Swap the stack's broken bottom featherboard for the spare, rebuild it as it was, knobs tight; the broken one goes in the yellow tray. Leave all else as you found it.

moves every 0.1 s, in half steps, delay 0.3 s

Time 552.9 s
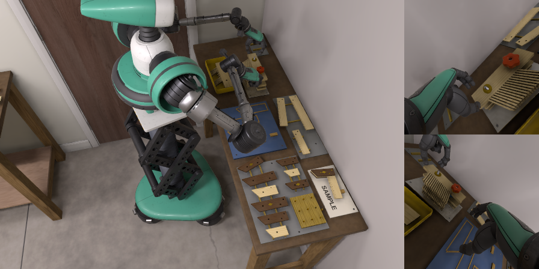C554 R539761504500600501591500541080t515499624i524594625m507595626r490540566l478539559e530728408 L554766573500600499400500504042t515481624i524425625m506425625r490460566l479461559e447729582

hold
L476498463500498500500
L458498424
L484500403e502514488
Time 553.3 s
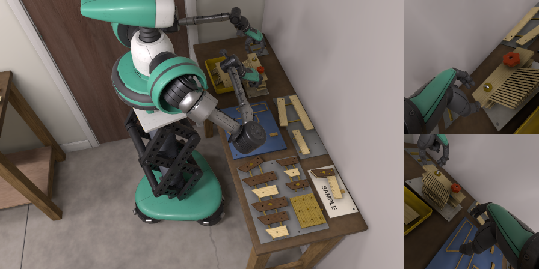C554 R540761503500600501591500541080t515499624i524594625m507595626r490540566l478539559e530728408 L554767573500600500400500504042t515481624i524425625m506425625r490460566l479461559e446729582

L527500414
L555498479500500500500
L553500552500498500500
L513500592
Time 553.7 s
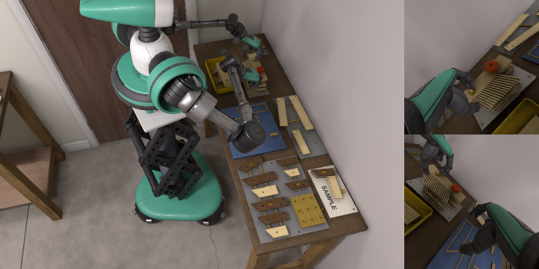C554 R539761503500600501591500541080t515499624i524594625m507595626r490540566l478539559e530728408 L550767558500600500400500503042t515481624i524425625m506425625r490460566l479461559e444732582

L469500587
L445498523
L449498449
L487500406500498500500
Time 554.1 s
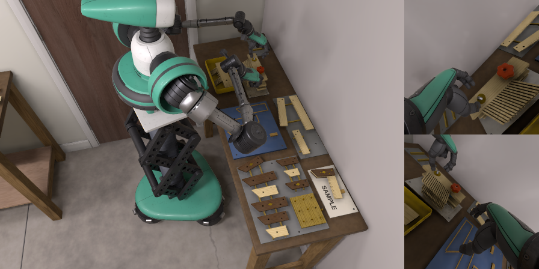C554 R540761503500600501591500541080t515499624i524594625m507595626r490540566l478539559e530728408 L556767568499600500400499502042t515482624i524425625m506425625r490460566l479461559e450730580

L531500413
L555500479
L551500553
L509500593500498500500
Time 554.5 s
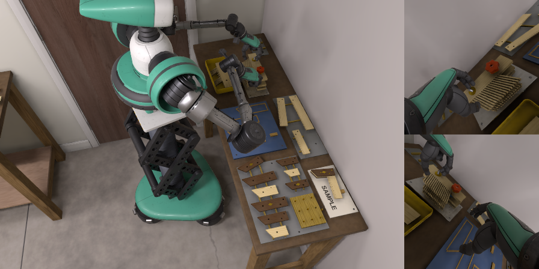C554 R539761503500600501591500541080t515499624i524594625m507595626r490540566l478539559e530728408 L550767558500600500400500501042t515482624i524425625m506425625r490460566l479461559e444732581

L467498586
L445498521e447496528
L449498447
L489500407
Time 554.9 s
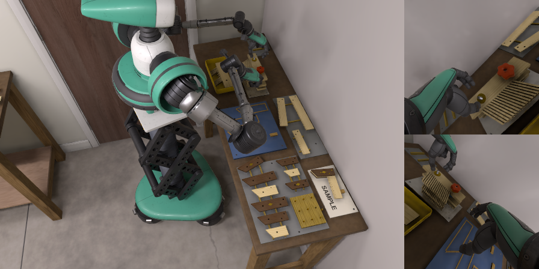C554 R540761503500600501591500541080t515499624i524594625m507595626r490540566l478539559e530728408 L556767568499600500400499500042t515482624i524425625m506425625r490460566l479461559e450730579

L532500416500498500500
L555500479
L551500553
L509500593
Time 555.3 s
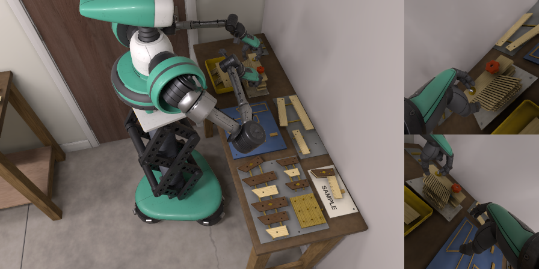C554 R539761503500600501591500541080t515499624i524594625m507595626r490540566l478539559e530728408 L550767558500600500400500500042t515482624i524425625m506425625r490460566l479461559e444732581

L465498586500498500500
L444498520
L452498445
L492500405
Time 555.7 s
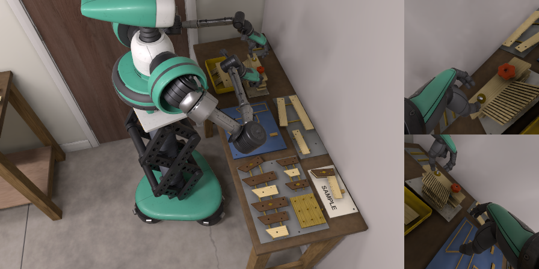C554 R540761503500600501591500541080t515499624i524594625m507595626r490540566l478539559e530728408 L556767568500600500400500499042t515482624i524425625m506425625r490460566l479461559e450730579

L528500415
L531500480
L514500548
L499498556
